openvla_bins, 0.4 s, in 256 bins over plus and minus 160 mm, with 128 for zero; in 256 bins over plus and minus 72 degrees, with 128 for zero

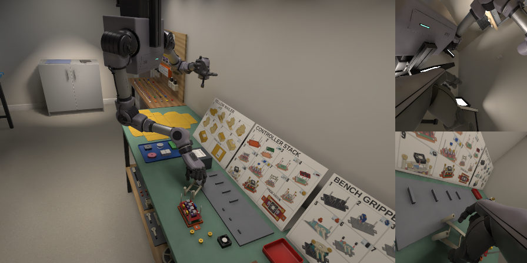R -13 229 1064, -12 96 26, 82 24 -52, 39, tips 15 9 124, 24 83 126, 5 44 74, -11 40 66, -27 37 59. L 51 -328 1239, 51 24 -82, 80 22 56, 96, tips 15 12 123, 26 -105 124, 5 -106 125, -16 -106 122, -40 -102 103. Base. Camera 727, 7 -89 -44

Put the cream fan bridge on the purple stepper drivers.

129 130 130 127 128 129 105 128 128 128 128 128 128 128 128 128 128 128 128 128 128 128 128 128 128 128 128 128 255 128 128 128 128 128 128 128 128 128 128 128 128 128 128 128 128 128 128
